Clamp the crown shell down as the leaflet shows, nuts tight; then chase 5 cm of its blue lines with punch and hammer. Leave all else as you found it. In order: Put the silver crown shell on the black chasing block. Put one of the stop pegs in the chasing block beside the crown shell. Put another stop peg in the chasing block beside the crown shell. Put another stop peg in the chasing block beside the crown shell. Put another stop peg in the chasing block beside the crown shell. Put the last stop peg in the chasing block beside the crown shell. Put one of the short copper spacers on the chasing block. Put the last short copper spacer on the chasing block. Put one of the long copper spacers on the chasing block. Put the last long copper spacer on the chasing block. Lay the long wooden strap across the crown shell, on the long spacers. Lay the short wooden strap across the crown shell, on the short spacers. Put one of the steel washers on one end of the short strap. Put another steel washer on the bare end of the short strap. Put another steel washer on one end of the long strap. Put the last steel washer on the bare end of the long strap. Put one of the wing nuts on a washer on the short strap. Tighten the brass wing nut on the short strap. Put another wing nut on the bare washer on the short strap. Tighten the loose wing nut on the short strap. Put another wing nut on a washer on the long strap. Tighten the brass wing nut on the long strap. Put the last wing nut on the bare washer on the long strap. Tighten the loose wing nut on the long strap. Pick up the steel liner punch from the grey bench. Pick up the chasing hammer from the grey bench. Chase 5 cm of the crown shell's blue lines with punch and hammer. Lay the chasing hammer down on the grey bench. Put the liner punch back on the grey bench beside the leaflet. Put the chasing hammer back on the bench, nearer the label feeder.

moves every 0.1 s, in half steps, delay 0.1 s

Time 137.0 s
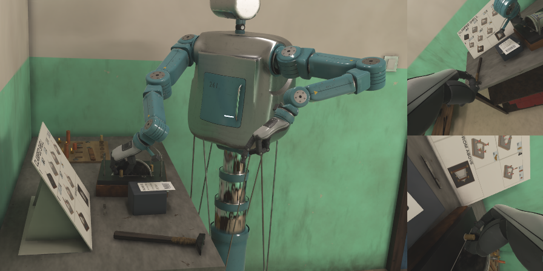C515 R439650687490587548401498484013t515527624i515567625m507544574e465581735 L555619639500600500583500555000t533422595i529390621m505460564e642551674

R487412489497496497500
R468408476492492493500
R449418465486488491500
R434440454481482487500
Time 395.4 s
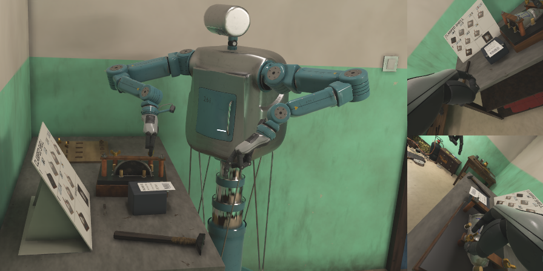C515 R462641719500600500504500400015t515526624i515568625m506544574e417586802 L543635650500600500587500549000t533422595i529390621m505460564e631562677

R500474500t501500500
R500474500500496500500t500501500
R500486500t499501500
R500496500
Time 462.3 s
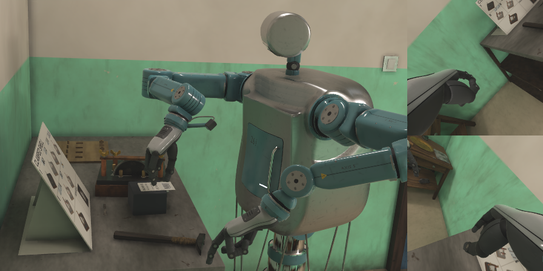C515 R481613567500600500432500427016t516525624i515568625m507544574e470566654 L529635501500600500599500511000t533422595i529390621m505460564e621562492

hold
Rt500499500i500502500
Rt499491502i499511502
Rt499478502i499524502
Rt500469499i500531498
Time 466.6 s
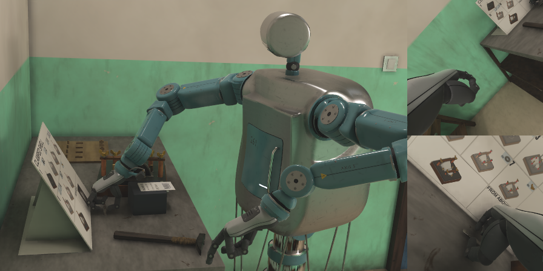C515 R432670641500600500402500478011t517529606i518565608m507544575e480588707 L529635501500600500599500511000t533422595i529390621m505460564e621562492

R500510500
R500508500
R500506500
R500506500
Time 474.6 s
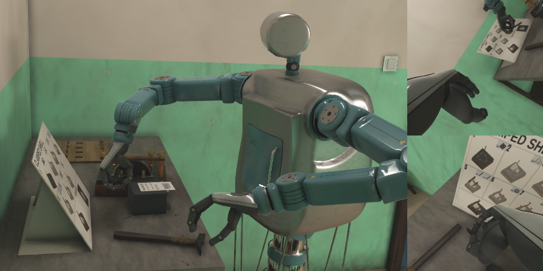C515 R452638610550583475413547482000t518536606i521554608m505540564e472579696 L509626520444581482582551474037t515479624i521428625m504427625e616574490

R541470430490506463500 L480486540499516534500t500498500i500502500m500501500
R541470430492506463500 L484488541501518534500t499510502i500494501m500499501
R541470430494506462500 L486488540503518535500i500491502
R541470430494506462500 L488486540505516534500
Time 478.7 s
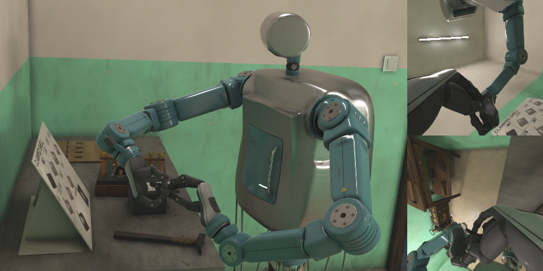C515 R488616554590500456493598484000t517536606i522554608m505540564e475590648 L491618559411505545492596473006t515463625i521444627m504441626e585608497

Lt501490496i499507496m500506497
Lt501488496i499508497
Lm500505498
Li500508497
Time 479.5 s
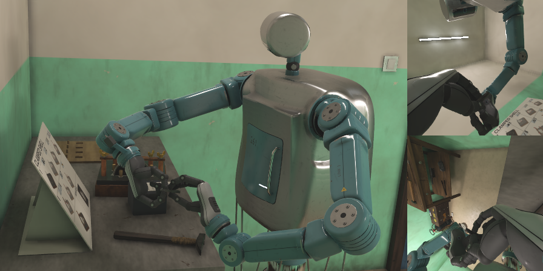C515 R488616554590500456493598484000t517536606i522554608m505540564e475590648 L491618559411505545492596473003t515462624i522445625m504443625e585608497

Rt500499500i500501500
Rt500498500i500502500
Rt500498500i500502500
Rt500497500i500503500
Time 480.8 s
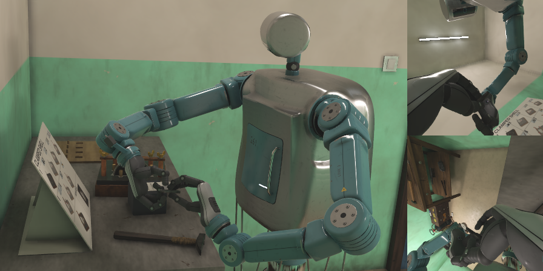C515 R488616554590500456493598484013t518527607i518567608m506543574e475590648 L491618559411505545492596473003t515463624i522445625m504443625e585608497

R497500501 L503500499t502486495i499509497
R485500507 L513500494t503479491i498514494m501507497
R469500515 L525498488t503478490i498515493m501508496e515480486
R459500522 L536498483t502478490i499516493m500509496e523474483
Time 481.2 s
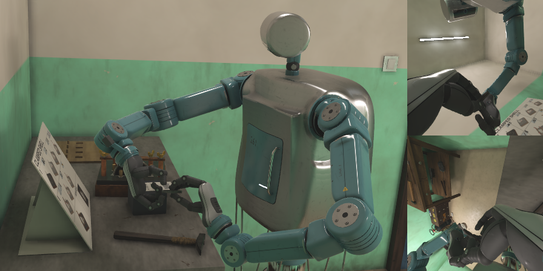C515 R486616555590500456493598484013t518527607i517566608m506544574e475590648 L492618559411505545492596473003t516462624i521445626m504444625e586608497

R453500524 L539496480t502478491e529476485
R454500522 L536498481
R462500518 L531498483
R479500512 L518500491
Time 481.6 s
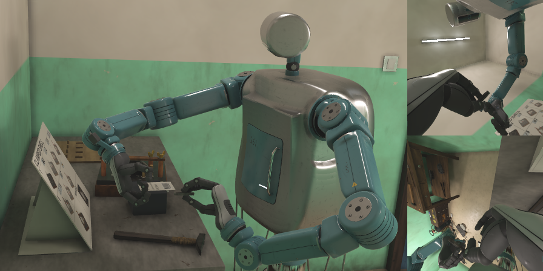C515 R476616560590500456493598484013t518527607i517566608m506544574e474588648 L500618554411506545492596473002t516462624i522445625m503444625e592603494

R492500504
L500500500
hold
hold
Lt503477491i498513495
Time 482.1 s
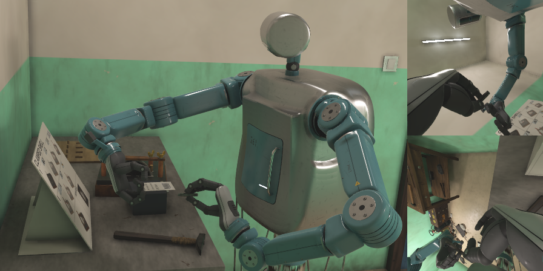C515 R474616561590500456493598484013t518527607i517566608m506544574e474587647 L502618554411505545492596473002t516462624i522445625m503445625e593602493

hold
hold
hold
Lt501478491m501507497
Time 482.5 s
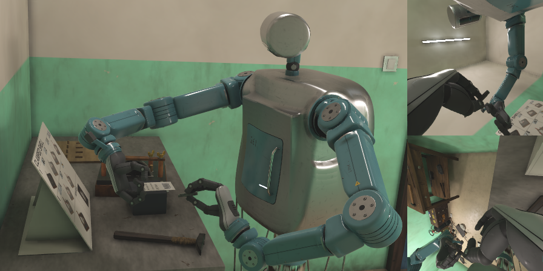C515 R474616561590500456493598484013t518527607i517566608m506544574e474587647 L502618554411505545492596473002t516462624i522444626m503444625e593602493

Li499513495
hold
hold
hold
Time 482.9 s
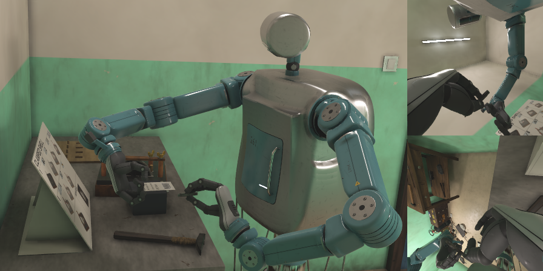C515 R474616561590500456493598484013t518527607i517566608m506544574e474587647 L502618554411505545492596473002t516461624i522444626m504444625e593602493

R500498500506504502500 L500480500
R501498503511508506500 L500456500501498498500
R501498503518512508500 L498428495500496494500
R501496503522516510500e488472521 L494410487502496488500
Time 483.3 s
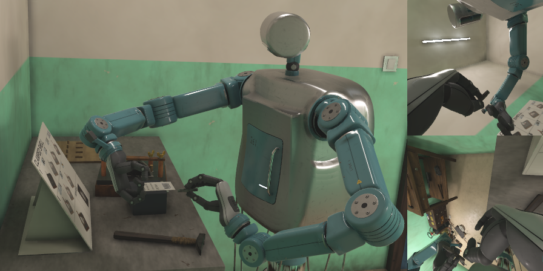C515 R474616561589503454490599488013t518527607i517566608m506544574e473587649 L502613554411506545493596473002t516461624i522444626m504444626e595599492

R501496503525518513500 L489412477503492480500
R504496501528518512500 L485426471504488472500
R502496501530520512500 L483452469503486467500
R502494501527520514500 L482472466503486467500
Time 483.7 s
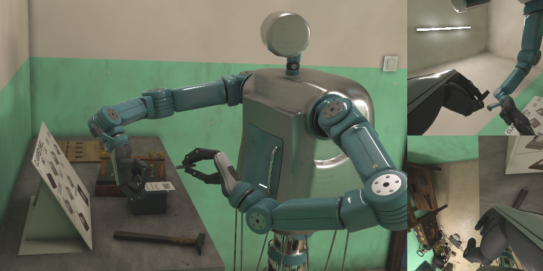C515 R474617561581519445482598508013t518527607i517566608m506544574e471581652 L499596549410518540509596475002t516461624i522444626m504444626e601588489

R502496501527520514500 L481484464503486467500
R502496501528518512500 L480488466503486467500
R502496501530518512500 L480490466504484465500
R504496499528518512500 L480490466504484465500
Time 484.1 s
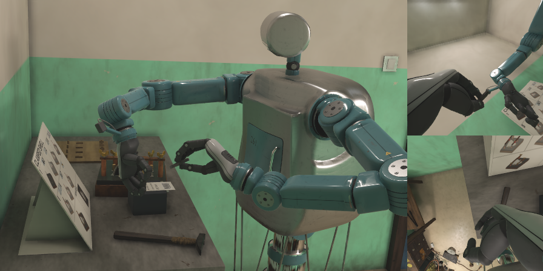C515 R474616561570539440476592531013t518527607i517566608m506544574e470574652 L495593542414540531534591479002t516461624i522444626m504444626e606580488

R503496499526518511500 L485490469504488470500
R503496499522516510500 L488492473507488475500
R503498499520514509500e507472479 L491492471507488475500
R504500499522514510500 L493492470509488474500
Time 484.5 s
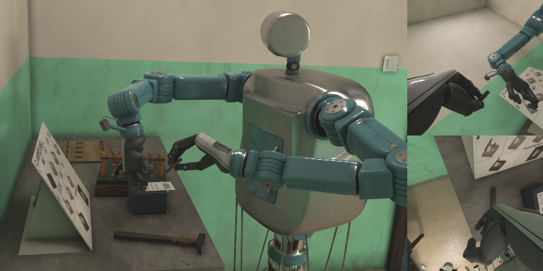C515 R474616561558555440474582550013t518527607i517566608m506544574e471567647 L492591535422557525556582486002t516461624i522444626m504444626e607576488

R503502499520514509500 L496492469511486474500
R503516499514510507500 L499492468514486473500
R500530500509506503500 L504492465517486470500
R500524500 L511492463521486471500
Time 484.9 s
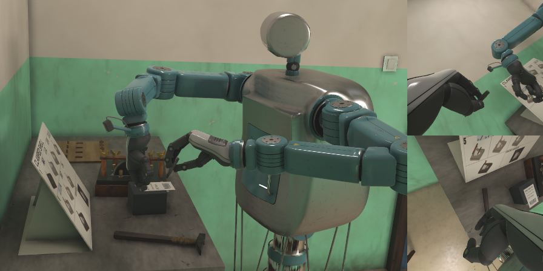C515 R474618561549567443474573564013t518527607i517566608m506544574e473563643 L492590528432569524571570498002t516461624i522444626m504444626e608570487

R500510500 L519492464524486474500
L525492466527486478500
L528492468528486480500
L534492469531486483500
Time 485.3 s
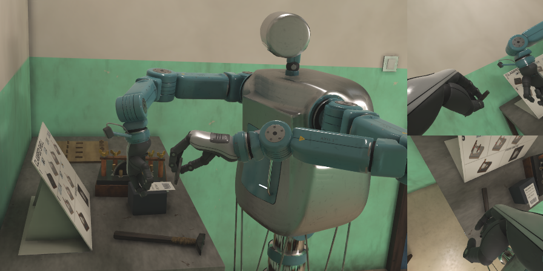C515 R474621561548568444475572565013t518527607i517566608m506544574e474565642 L496589521443577530582554517002t516461624i522444626m504444626e612568488

L540494471532486486500
L543494475534488488500
L545494475535488491500
L547496474534486493500
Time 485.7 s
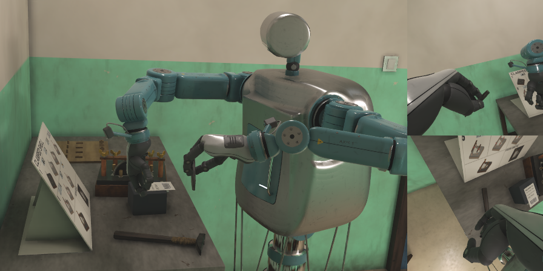C515 R474621561548568444475572565013t518527607i517566608m506544574e473565642 L504587515448574542585539536002t516461624i522444626m504444626e621568491

L549498475534486495500e552514527
L550496477534486495500e551516529
L550496477534486493500e549516530
L550504477534486493500e548514534
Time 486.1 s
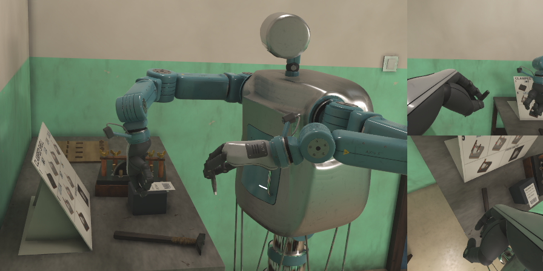C515 R474621561548568444475572565013t518527607i517566608m506544574e473565642 L514586510445564554581524553002t516461624i522444626m504444626e632571497

L548518477534486493500
L543544479532488494500
L540574482527490495500
L527592488518492498500
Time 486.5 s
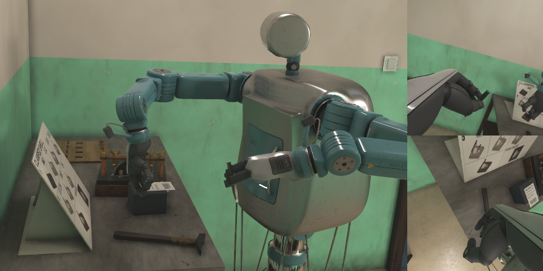C515 R474621561548568444475572565013t518527607i517566608m506544574e474565642 L524590506442552563576506565002t516461624i522444626m504444626e642574505

L513594492509496499500
L505578498e499528504
L503556499
L500530500
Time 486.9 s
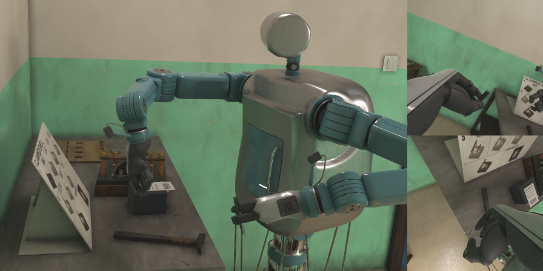C515 R474621561548568444475572565013t518527607i517566608m506544574e474565642 L528608505440546566574499568002t516461624i522444626m504444626e644579508

L500512500
hold
hold
hold
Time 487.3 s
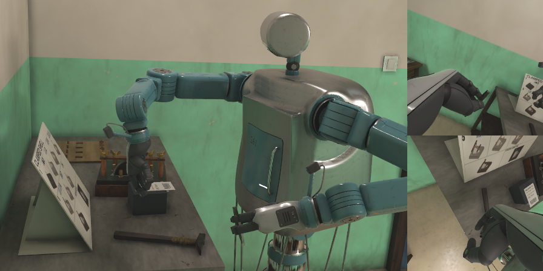C515 R474621561548568444475572565013t518527607i517566608m506544574e474565642 L528612505440547565574499568002t516461624i522444626m504444626e644580508

Ri500501501
Rt500495508i499508510m500501507
Rt501481516i500522517m499509530
Rt500470516i501529514m498536547
Rt500468508i504528505m498558539
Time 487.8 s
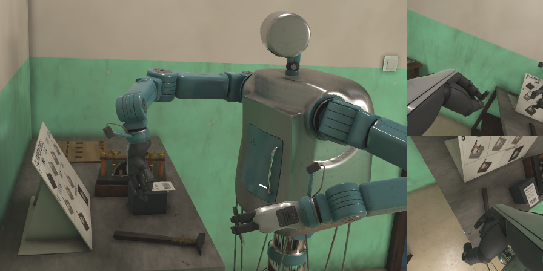C515 R474621561548568444475572565026t518520616i516577620m506544586e474565642 L528612505441547565574499568002t516461624i522444626m504444626e644580508

Rt498479500i503513500m499551518
Rt497490498i503507499m500528502
Rm500510499
hold
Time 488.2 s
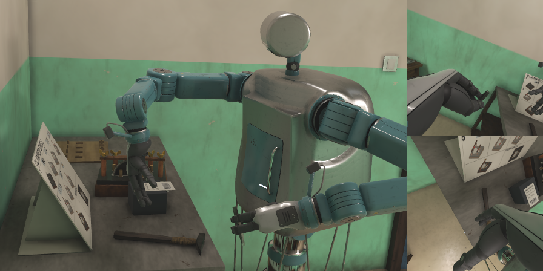C515 R474621561548568444475572565096t516488623i521605624m504604625e474565642 L528612505441547565574499568002t516461624i522444626m504444626e644580508

hold
hold
R502500501500498500500
R504502501500494500500
R506504502500488500500
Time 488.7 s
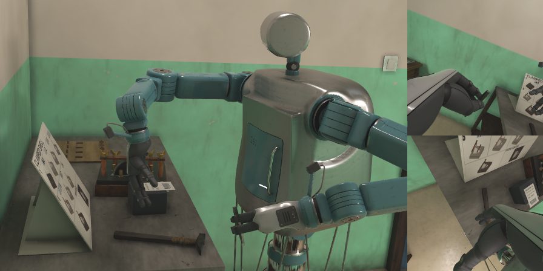C515 R475621561548568445474572565096t515487623i521606624m504606625e474565642 L528612505441547565574499568002t516461624i522444626m504444626e644580508

R508506503499482502500
R509506503497478501500
R511508504497474501500
R513510507498470499500
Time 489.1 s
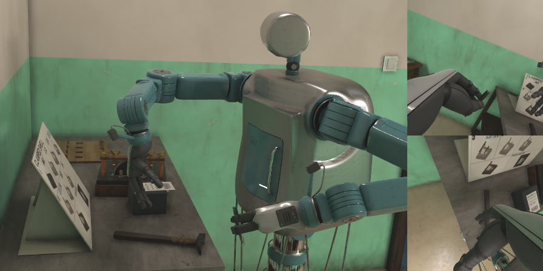C515 R477622562555568451465572560096t515487623i521606624m504606625e474566641 L528612505441547565574499568002t516461624i522444626m504444626e644580508

R516512510498464499500
R518512510496460501500e500502500
R521512512496456501500
R521514514496452499500
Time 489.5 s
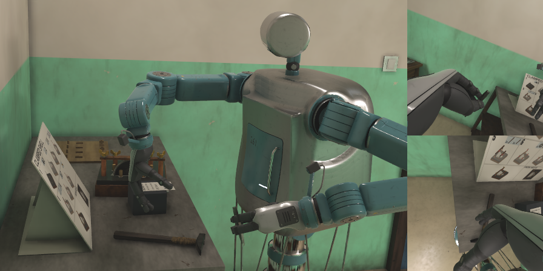C515 R480625565566567466450573546096t515487623i521606624m504606625e474567641 L528612505441547565574499568002t516461624i522444626m504444626e644580508

R522516516497446497500
R523516519495442496500
R524516523493440495500
R523516525493436495500
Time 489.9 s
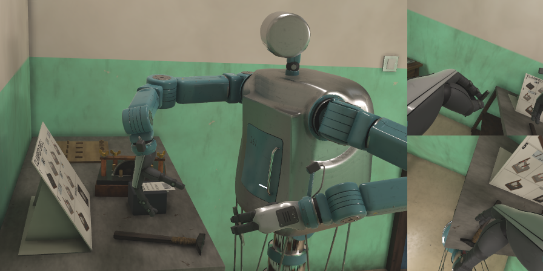C515 R486628569576565493438576521096t515487623i521606624m504606625e474569640 L528612505441547565574499568002t516461624i522444626m504444626e644580508

R522516527494432494500
R522518529494428492500e505508493
R519516530493426489500
R517516531494424487500
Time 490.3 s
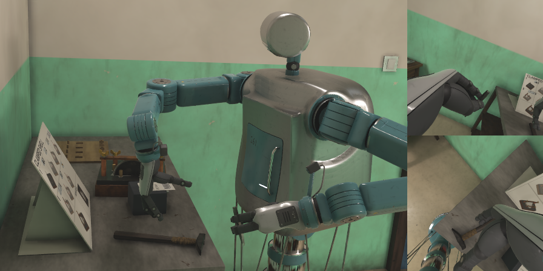C515 R490631577574561529440579485096t515487623i521606624m504606625e475572639 L528612505441547565574499568002t516461624i522444626m504444626e644580508

R516518533494422487500
R512516534493420485500
R509516535491418482500
R507516534492416480500
